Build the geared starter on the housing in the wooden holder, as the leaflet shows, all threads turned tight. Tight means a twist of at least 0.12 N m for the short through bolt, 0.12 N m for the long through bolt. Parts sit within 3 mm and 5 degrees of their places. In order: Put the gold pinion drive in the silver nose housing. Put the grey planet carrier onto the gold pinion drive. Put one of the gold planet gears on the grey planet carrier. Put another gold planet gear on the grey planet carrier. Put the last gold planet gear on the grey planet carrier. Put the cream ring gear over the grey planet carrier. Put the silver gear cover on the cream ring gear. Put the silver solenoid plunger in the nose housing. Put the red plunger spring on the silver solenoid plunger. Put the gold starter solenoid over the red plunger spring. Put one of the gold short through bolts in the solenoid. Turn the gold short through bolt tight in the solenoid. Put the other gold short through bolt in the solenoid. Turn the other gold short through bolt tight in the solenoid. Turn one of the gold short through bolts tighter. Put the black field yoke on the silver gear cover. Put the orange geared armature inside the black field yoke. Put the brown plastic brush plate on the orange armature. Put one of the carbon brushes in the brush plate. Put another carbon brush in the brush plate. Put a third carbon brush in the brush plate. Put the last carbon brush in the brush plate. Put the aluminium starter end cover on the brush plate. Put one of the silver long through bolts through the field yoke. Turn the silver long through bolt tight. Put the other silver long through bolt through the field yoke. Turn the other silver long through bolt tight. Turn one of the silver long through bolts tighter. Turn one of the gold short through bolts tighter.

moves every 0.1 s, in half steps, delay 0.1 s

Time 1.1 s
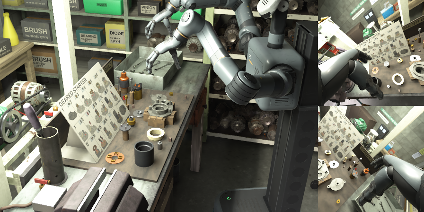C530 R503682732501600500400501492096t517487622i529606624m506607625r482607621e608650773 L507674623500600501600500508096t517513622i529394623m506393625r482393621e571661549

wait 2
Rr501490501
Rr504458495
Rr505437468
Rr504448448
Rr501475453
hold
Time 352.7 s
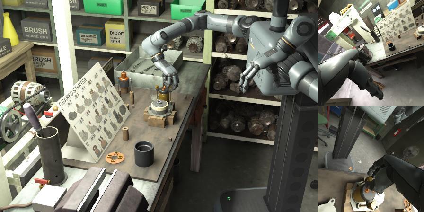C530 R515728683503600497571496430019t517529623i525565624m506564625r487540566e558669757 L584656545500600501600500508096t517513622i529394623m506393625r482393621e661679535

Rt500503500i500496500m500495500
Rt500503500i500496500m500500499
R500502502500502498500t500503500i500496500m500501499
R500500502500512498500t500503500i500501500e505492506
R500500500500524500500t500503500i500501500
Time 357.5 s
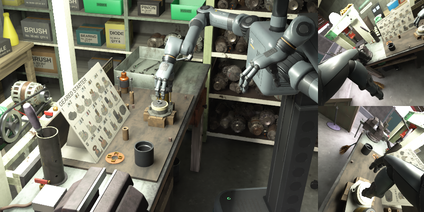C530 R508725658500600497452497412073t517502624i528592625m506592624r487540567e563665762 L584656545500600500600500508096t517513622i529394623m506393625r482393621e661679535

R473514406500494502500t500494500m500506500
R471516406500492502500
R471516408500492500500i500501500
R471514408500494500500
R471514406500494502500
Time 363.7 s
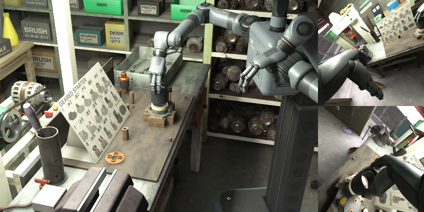C530 R502720668500600500470500405072t516502624i528591625m506591625r487542557e562661761 L584656545500600500600500508096t517513622i529394623m506393625r482393621e661679535

hold
Rt503528498r500501500
hold
R504490500
hold
R502492500
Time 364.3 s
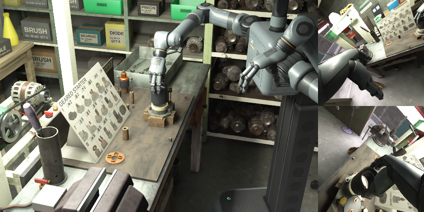C530 R502720668500600500470500405072t517502624i528591625m506591625r486543556e562661761 L584656545500600500600500508096t517513622i529394623m506393625r482393621e661679535

hold
hold
R502502500
R504514500
R506518499
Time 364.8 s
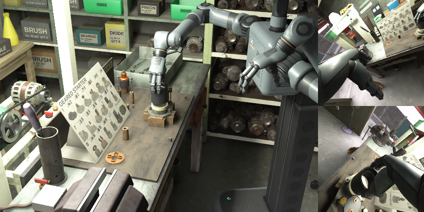C530 R502721668500600500470500405072t517502624i528591625m506591625r486543556e562661761 L584656545500600500600500508096t517513622i529394623m506393625r482393621e661679535

R504512500500500502500
R504504500
hold
hold
hold
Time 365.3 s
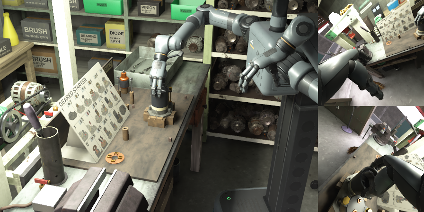C530 R503725668500600500470500405072t517502624i528591625m506591625r486543556e562663762 L584656545500600500600500508096t517513622i529394623m506393625r482393621e661679535

hold
R502498500t501520500i499490500m500491499
Rt500506500i500497500m500497500
R502498500t500499500i500501500m500501500
Rt500499500i500501500m500501500
Rt500498500i500502500m500502500
Rt500498500i500502500m500502500
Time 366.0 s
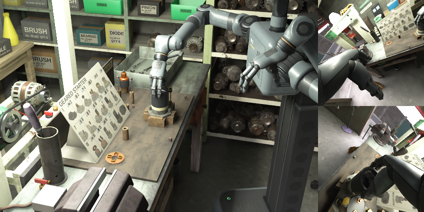C530 R503725667499600500470499405077t517500624i528592625m506593625r486543556e562663761 L584656545500600500600500508096t517513622i529394623m506393625r482393621e661679535

Ri500503500m500503500
Rr500499502
R500498500r500498506
R500488500r500497507
R500476500r500498506
R500472500r500499504
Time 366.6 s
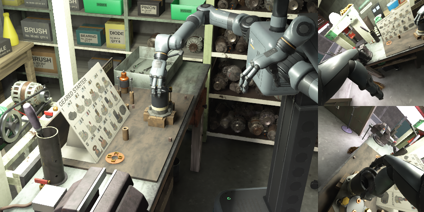C530 R503723667499600500470500405082t517498624i528595625m506596625r487540563e562662762 L584656545500600500600500508096t517513622i529394623m506393625r482393621e661679535

R502474500r500500503
R500484500
hold
Rt500499500
hold
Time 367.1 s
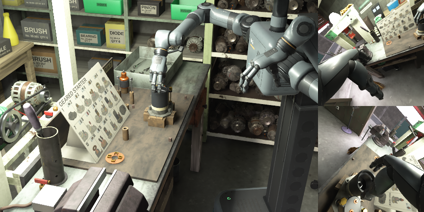C530 R503719667499600500470500405082t517498624i528595625m506596625r487540566e562661762 L584656545500600500600500508096t517513622i529394623m506393625r482393621e661679535

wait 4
R498502502
hold
R500500500
hold
Rt500501500i500499500
R495490509t500506500i499494500m500494500
R486478521500502500500t500512500i499488500m500489500
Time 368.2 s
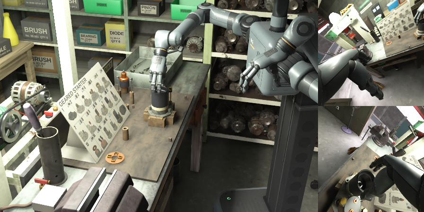C530 R503719668500600500470500405082t517497624i528595625m506596625r487540566e562661762 L584656545500600500600500508096t517513622i529394623m506393625r482393621e661679535

R468482549500504500500t500512500i499488500m500488500
R449498579500508500500t500511500i499488500m500488500e517492514
R435508599500510500500t500511500i499488500m500488500e515494513
R431512605500510500500t500510500i499493500m500489500
R430512607500512500500t500509500i500495500m500494500
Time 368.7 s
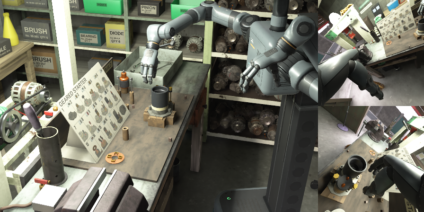C530 R490717686499600500464499407046t517515624i526576625m506577625r487540566e566659765 L584656545500600500600500508096t517513622i529394623m506393625r482393621e661679535

R431510605498512500500t500502500i500497500m500497500
R431510603500510500500t500503500
R430512605500510500500i500498500m500497500
R430512605500512500500t501507499i500496500m500496499r500500498e476512482
R431512605500512500500t500501500i500499500m500500499r500500501e472510477
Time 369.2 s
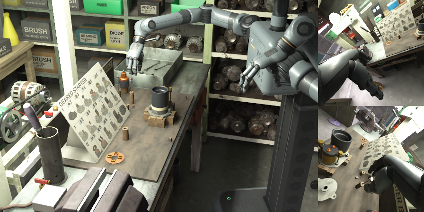C530 R472720714500600498455499411035t517521624i526572625m506572625r487540566e565663764 L584656545500600500600500508096t517513622i529394623m506393625r482393621e661679535

R433510603500512502500i500501500m500501500r500500501
R435510599500510502500
R447516581500508502500
R467528551502506500500
R482526526502504500500
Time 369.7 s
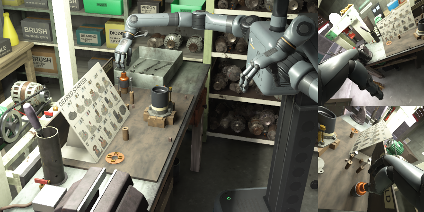C530 R456724739499600498447497415034t517522624i526572625m506572625r487540567e554667753 L584656545500600500600500508096t517513622i529394623m506393625r482393621e661679535

R493514511
hold
hold
hold
hold
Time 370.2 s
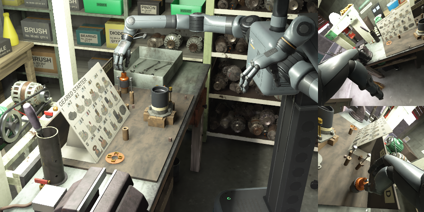C530 R454727741499600498446498416034t517522624i526572625m506572625r487540567e551669748 L584656545500600500600500508096t517513622i529394623m506393625r482393621e661679535

hold
R500514500
R500528500
R500532500
R500528502
R502526500
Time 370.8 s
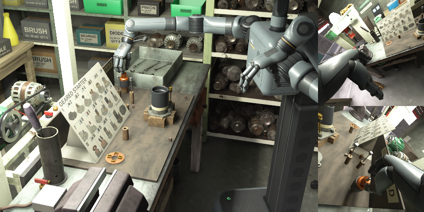C530 R454732741499600498446498416034t517522624i526572625m506572625r487540567e550671747 L584656545500600500600500508096t517513622i529394623m506393625r482393621e661679535

R502522500
R500514500
hold
hold
hold
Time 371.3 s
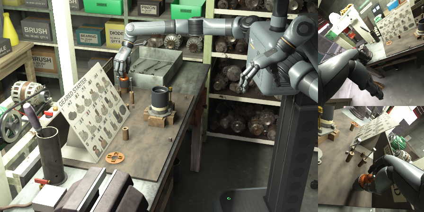C530 R455736741499600498446498416034t517522624i526572625m506572625r487540567e550673746 L584656545500600500600500508096t517513622i529394623m506393625r482393621e661679535

Rt500503500i500497500m500497500
Rt500505500i500495500m500495500
Rt500505500i500495500m500495500
Rt500505500i499495500m500495500
Rt500504500i499495500m500495500
